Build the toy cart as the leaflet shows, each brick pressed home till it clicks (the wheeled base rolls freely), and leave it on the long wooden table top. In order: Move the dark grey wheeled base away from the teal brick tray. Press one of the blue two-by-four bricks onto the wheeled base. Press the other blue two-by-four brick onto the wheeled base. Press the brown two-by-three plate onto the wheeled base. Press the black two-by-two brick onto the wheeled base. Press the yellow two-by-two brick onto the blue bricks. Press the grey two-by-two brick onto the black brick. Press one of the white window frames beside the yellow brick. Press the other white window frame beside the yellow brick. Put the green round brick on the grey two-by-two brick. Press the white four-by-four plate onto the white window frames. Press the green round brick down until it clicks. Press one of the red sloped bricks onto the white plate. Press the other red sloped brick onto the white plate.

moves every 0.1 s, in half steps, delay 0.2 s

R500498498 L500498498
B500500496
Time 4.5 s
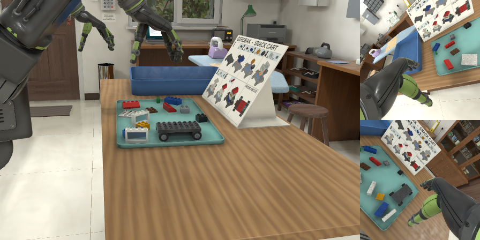C518 R488536484500600500589500545096t515488623i521606624m504606625r487607622l472604602e479473397 L426543585499600499411499454096t515512623i521394624m504394625r487393622l472396602e342536568

B498502485
B497504470
B496505457
R498498498 B495506446
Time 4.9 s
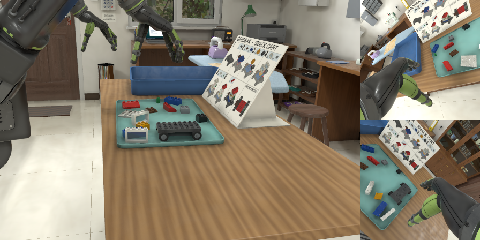C518 R489536480500600499591500541096t515488623i521606624m504606625r487607622l472604602e475473394 L432543583499600499409499458096t515512623i521394624m504394625r487393622l472396602e347536570

B494508437
B493508431
B493508428
B493509428
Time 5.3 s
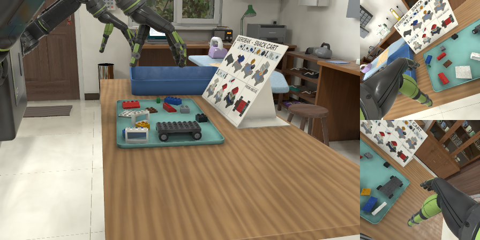C518 R491536465500600500597500526096t515488623i521606624m504606625r487607622l472604602e466473384 L451543577499600500404499473096t515512623i521394624m504394625r487393622l472396602e362536576

B493509433
B494507440
B495506449
B496505460
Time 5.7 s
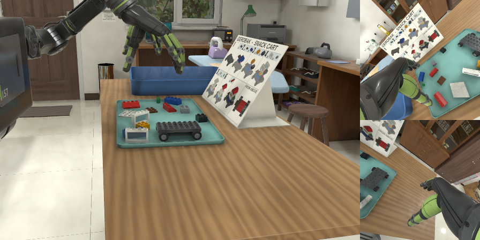C518 R489536445500600500600500505096t515488623i521606624m504606625r487607622l472604602e447473371 L473543563499600500400499494096t515512623i521394624m504394625r487393622l472396602e387535581

B498503475
B499501489
hold
hold
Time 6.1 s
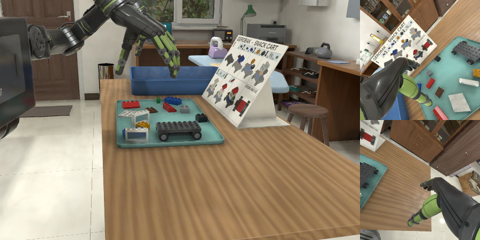C518 R487536436500600500600500494096t515488623i521606624m504606625r487607622l472604602e436473366 L483543554499600500400499505096t515512623i521394624m504394625r487393622l472396602e402535581

hold
hold
R496498467 L507500473500516500500t500496501i500505501m500505500r500510500l500503502
R492498433 L519506445500532500500
R489498408 L525516421500546500500t500492501i500507501m500505500r500505500l500503502
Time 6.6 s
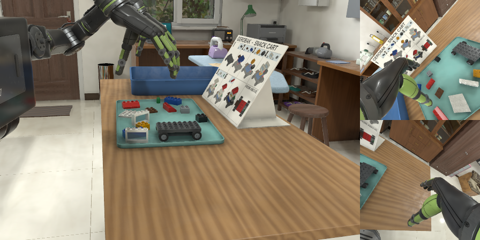C518 R487536436500600500600500494096t515488623i521606624m504606625r487607622l472604602e435473366 L483543554499600500400499505096t515512623i521394624m504394625r487393622l472396602e402536581

R489498400e457526418 L529526410500556500500i500505500m500505500r500502500l500504502
R489498398e449530417 L532540406500562500500t500496500m500505500
R489498398e446540419 L534550409498564500500t500492501i500504500m500503500l500503501
R491500398e446548422 L533554413496562497500t500499500i500501500m500501500
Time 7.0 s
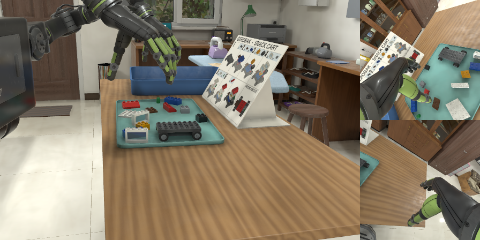C518 R485536418500600500600500494096t515488623i521606624m504606625r487607622l472604602e428478349 L489547539498600501407498537088t515504624i521403626m504400625r487402622l472400605e401515580

R491500398e445554426 L533558415496562497500i500499500m500501500
R489498396 L531562414498562498500l501502501
R489498398e449574437 L530564418498560498500i500499500
R489500398e451580446 L524560427498556498500t500501500
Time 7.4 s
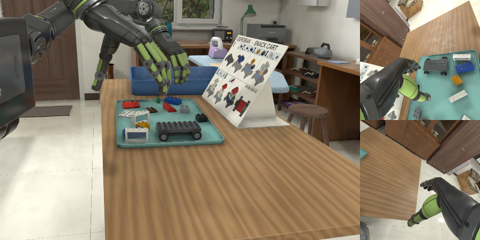C518 R482536395500600500600500494096t515488623i521606624m504606625r487607622l472604602e415488332 L496558520499600501435499576082t515501625i521405625m504403625r488403622l472403606e416502573

R489498398e447574455 L520556439498550500500l500500501
R487496398e449568466 L516550450498538500500l500499500
R487496400 L511542461498526498500l500498499
R488498402498500498500 L507534473498514498500
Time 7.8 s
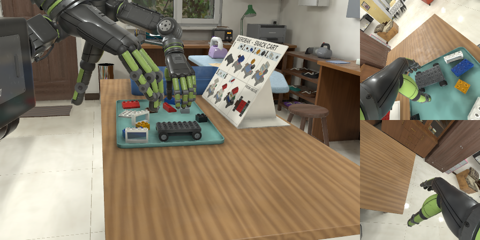C518 R480537373499600500600501495096t515488623i521606624m504606625r487607622l472604602e404505320 L502572504499600501472499596084t515503624i521404625m504404625r488403622l473404607e436504564

R489498408 L503524484
R489498420 L501512494
R490496433 Ll499498499
R494498448
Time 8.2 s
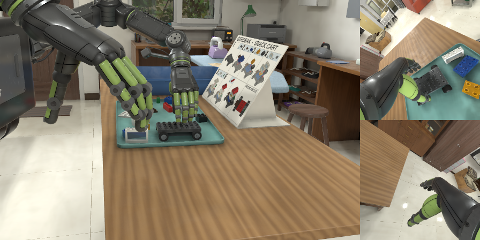C518 R477537348500600500600500495096t515488623i521606624m504606625r487607622l472604602e392521314 L504580497500600500484500599084t515503624i521404625m504404625r488403622l473405607e444508559

R495498460
R496496481
R497496495
hold
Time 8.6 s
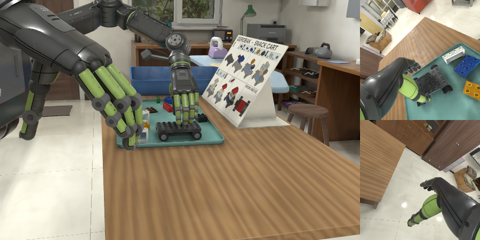C518 R476537338500600500600500495096t515488623i521606624m504606625r487607622l472604602e390525314 L504581497500600500484500599084t515503624i521404625m504404625r488403622l473406607e444508559

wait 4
R497496504 L498496502
hold
L498498502
hold
